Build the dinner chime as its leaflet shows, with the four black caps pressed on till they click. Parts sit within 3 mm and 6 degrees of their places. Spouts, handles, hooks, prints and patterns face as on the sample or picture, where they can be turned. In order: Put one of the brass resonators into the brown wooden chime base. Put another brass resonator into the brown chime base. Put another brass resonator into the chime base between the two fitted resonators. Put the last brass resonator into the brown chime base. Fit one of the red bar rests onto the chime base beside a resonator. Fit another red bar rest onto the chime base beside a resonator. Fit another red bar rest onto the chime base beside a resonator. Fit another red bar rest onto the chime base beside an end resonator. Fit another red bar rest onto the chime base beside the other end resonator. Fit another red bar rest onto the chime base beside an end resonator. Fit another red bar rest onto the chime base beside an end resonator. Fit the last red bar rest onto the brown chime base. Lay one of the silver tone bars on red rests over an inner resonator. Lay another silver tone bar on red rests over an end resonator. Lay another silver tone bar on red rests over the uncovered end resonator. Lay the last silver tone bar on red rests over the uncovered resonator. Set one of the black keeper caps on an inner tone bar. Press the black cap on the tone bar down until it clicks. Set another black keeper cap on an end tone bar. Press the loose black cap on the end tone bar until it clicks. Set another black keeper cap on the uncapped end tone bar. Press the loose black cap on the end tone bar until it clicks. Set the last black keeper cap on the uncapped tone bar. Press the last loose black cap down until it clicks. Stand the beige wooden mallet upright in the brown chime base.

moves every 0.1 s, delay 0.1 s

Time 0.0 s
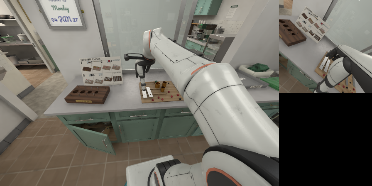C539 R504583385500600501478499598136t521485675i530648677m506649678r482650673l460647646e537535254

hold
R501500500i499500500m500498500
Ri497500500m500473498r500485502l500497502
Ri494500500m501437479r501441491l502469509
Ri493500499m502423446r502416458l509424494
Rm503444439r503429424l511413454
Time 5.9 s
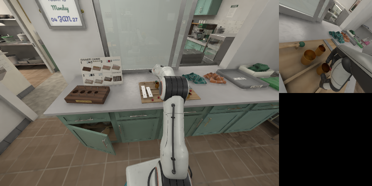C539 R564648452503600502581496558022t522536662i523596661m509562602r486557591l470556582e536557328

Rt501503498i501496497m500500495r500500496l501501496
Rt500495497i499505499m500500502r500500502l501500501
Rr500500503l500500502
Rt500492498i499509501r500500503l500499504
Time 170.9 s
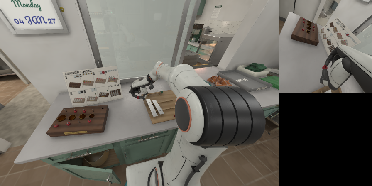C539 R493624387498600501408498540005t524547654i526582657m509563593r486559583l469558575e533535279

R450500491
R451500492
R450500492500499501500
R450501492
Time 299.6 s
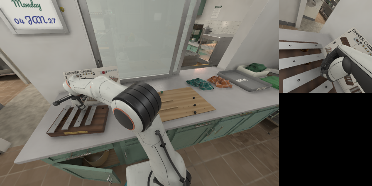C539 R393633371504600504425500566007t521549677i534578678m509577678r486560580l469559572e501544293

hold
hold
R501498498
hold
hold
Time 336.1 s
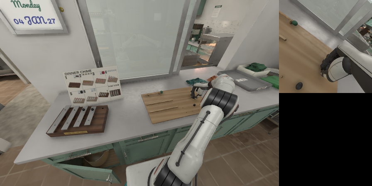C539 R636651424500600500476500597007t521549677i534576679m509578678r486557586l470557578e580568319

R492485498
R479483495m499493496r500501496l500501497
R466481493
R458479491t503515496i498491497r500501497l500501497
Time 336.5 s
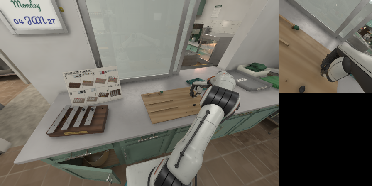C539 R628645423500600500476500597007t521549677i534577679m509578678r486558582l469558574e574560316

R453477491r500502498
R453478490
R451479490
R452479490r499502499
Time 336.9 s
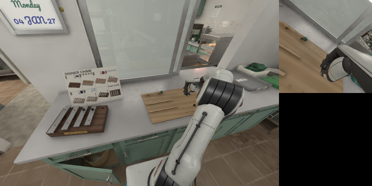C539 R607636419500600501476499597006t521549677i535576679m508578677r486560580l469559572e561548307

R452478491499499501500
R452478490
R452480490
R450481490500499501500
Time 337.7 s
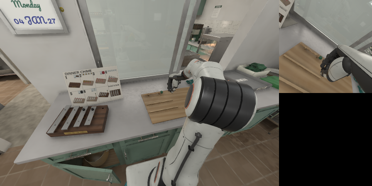C539 R564620411501600500474500597006t521549677i535576679m508578677r486561579l469559572e540536286

R450492490500499501500
R448494490
R448496490
R449498490
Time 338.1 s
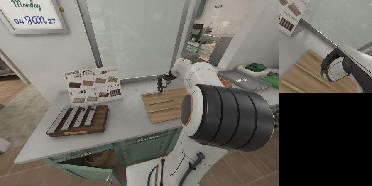C539 R542618407501600500474500596006t521549677i535576679m508578677r486561579l469559572e535535277

R449499490500499501500
R450499490
R449499489i497490496m500494497
R449499490500499501500
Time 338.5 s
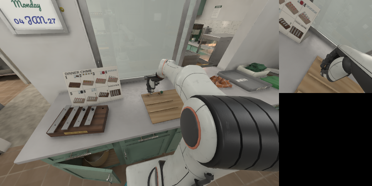C539 R519618402500600501473500596006t521549677i535576679m508578677r486561579l469559572e534534271

R449500490
R450500490
R449499490500499501500
R449499490
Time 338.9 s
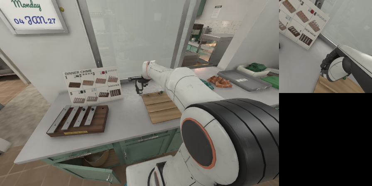C539 R496618398500600501472500596006t521549677i534576679m509578677r486561579l469559572e534534269

R449500490
R449500490
R450499490500499501500t504516495
R450500490
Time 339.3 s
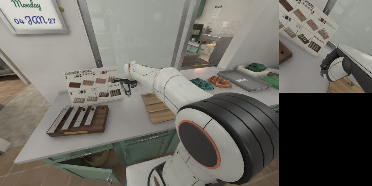C539 R473618394500600501471499596006t521549677i534576679m509578677r486561579l469559572e532534272

R450500490
R449500490
R450499490500499500500
R450500490
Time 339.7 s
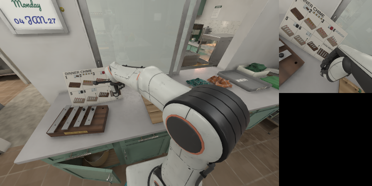C539 R451618390501600501471500596006t522549677i534576679m509578677r486561579l469559572e526535278

R450501489500499501500
R449501490
R450502490
R450503490
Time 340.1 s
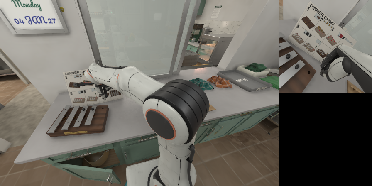C539 R428619385501600501470500596006t522549677i534576679m509578677r486561579l469559572e517537285

R451503490500499501500
R450503490
R451504490
R451505490
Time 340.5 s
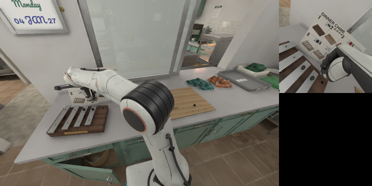C539 R406621381501600500470500595006t522549677i534576679m509578677r486561579l469559572e503543291

R450506490500499501500
R450506490
R451506490
R452506490501499501500
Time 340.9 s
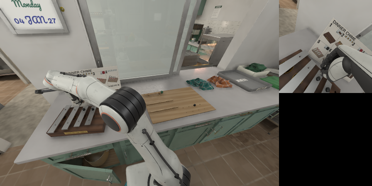C539 R383624376501600500469500595006t522549677i534576679m509578677r486561579l469559572e488552295

R451507490
R453508491
R460509492
R469510493
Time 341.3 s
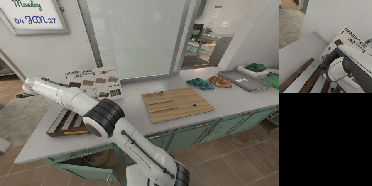C539 R363628373501600501469500595006t522549677i534576679m509578677r486561579l469559572e471568298

R480509495
R492507498
R499503500
hold
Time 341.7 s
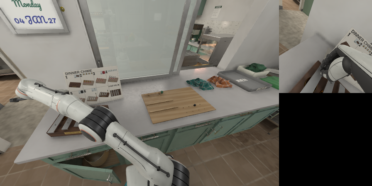C539 R357631371500600501469499595006t522549677i534576679m509578677r486561579l469559572e467574299

Rm500495498
hold
R502499499
hold
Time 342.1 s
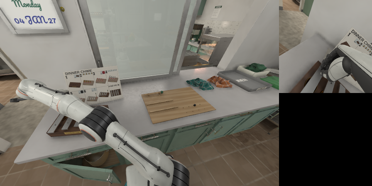C539 R357631371500600501468499595007t522549677i534576679m509578678r486561579l469559572e467574299

hold
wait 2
R503498500
R504498500
hold
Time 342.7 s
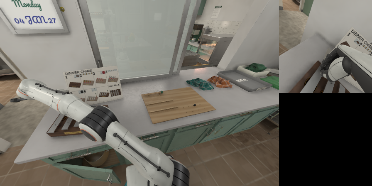C539 R357631372500600501468499595007t522549677i534576679m509578678r486561579l469559572e467573299

hold
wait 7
R501499499500500501500
R501500498499500503500
R501500498499500503500
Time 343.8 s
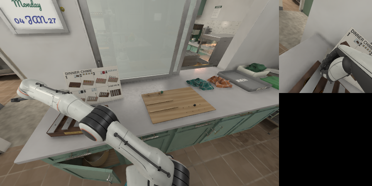C539 R357631371499600501468499595007t522549677i534576679m509578678r486561579l469559572e468572299

R501499499i497489496
R501500500500500501500
hold
R502500500
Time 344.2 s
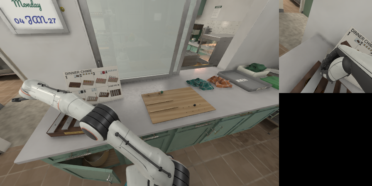C539 R357632371497600500469499595007t522549677i534576679m509578678r486561579l469559572e469571299

R502501500
R502502500
R501502499
R501503499
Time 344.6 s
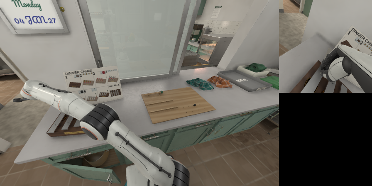C539 R357633372496600500468499595007t522549677i534576679m509578678r486561579l469559572e469571299

R502503499
R502502499
hold
hold
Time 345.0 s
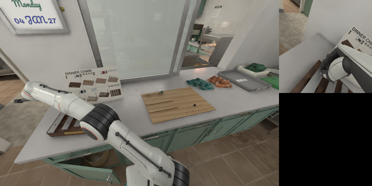C539 R357634372496600500469499595007t522549677i534576679m509578678r486561579l469559572e469571299

Rt503512497i498492497m500496498
Rt501504499i499497499m500499499
R501500499t500499500i500501500m500501500
Rt500499500m500501500
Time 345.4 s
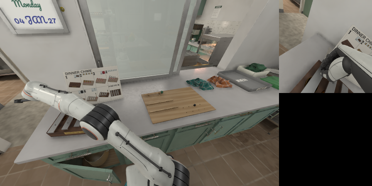C539 R357634372496600500469499595009t521547677i535577679m509579678r486561579l469559572e469571299

Rt500499500i500502500m500502500
Rt500498500i500503500m500503500
Rt500495499i500508500m500507500r500499502l500499502
Rt500493499i499513499m500510500
Rt500495499i500512499m500507500r500497508l501497507
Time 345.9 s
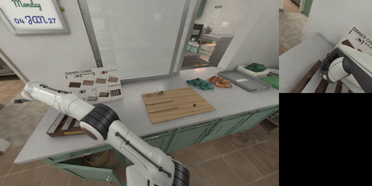C539 R357635372496600500468499595021t521543676i534585678m509586677r486560581l468558574e469571299

Rt500499500i499506499r500498505l501498505
Rt500503500i500499500r500496506l501498508
R502496500r500499507
R502495499t500503500l501500505
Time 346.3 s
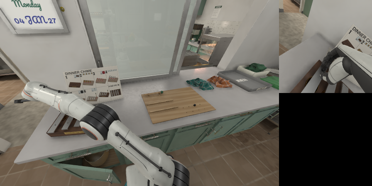C539 R357634372496600500468499595025t521543676i534590678m509589678r486556589l469555582e469571299

R502491498r500501505
R502488498
R502490498
hold
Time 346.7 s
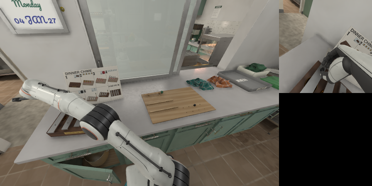C539 R357631371496600500469499595023t521545676i534589678m509589678r486557594l470556584e469570298

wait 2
Rt500502500i500498500m500498500
Rt500504500i500496500m500496500
Ri500496500m500496500
Rt500504500i500495500m500496500
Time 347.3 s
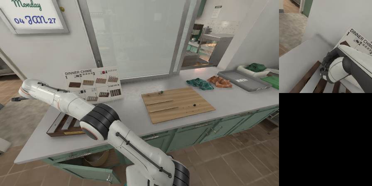C539 R358631371496600500469499595018t521547676i534586678m509586678r486557594l470556584e469570298

Rt500503500i500495500m500496500
Rt500503500i500495500m500496500
Rt500503500i500495500m500496500
Rt500503500i500495500m500495500
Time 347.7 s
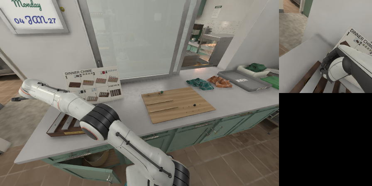C539 R358631371496600500469499595009t522551676i534580678m509582678r486557594l470556584e469570298

Rt500504500i500495500m500495500
Rt500504500i500495500m500495500
Rt499504500m500495500
Rt499504500m500497500
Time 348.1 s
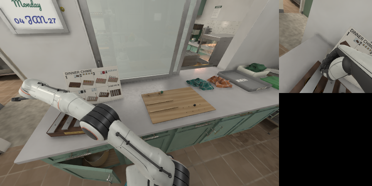C539 R358631371496600500469499595000t522555676i534574678m509576678r486557594l470556584e469570298

R502500499t500504500
R502503499t501508497i498495498m499496498r500500499l500500499
R502507499t502521492i497489496m499490495r500500496l501500497
R502511498t504534485i495483493m498484492l501501496
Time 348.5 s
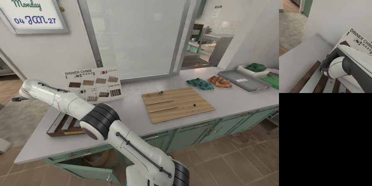C539 R358632371496600500468499595000t521559676i534573678m509573677r486557593l469556584e470570298

R503513498t504533485i495482493m499484492r500500496
R503517498t505533484i495481492m499485492r500500496l501501496
R503521499t505533484r500500496
Rt503535483i494480491m496485491r500501496l500501497
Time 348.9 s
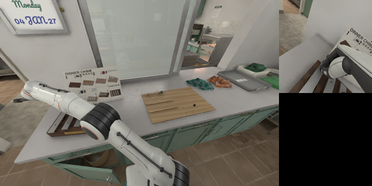C539 R358632371495600501468498595000t523561675i535572678m511570677r486557588l470557579e470569298

Rr500501496l500501497
Rt502526489i494488494m498490494r500501496l500501497
Rt503532485i492484493m497486492r500501496l500501497
R501517499t502529487i493485494m497488493
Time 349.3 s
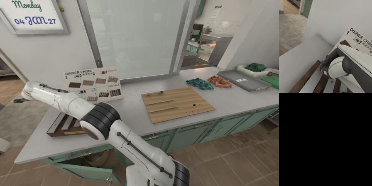C539 R357632371495600501468498595000t523561675i535572678m510570676r486558583l470558575e470569298

R501507501t502515493i497494497m500497497r499500502l501499501
R501494502t501489500i502513500m502514501l500499502
R501486502t501474503i501523501m501524502r500499507l500499506
R502478502t500471503i501524501m501521502r500499506l500498505
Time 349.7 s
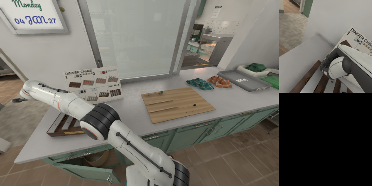C539 R358631371496600500469499595000t522559674i534577678m508577676r486558584l469558576e470570298

R512477501t500479502i499519500m501519501l500499504
R524477501i499509499r500500503l500500502
R538480502r500500503l501500502
R548484503r500500503l501500502
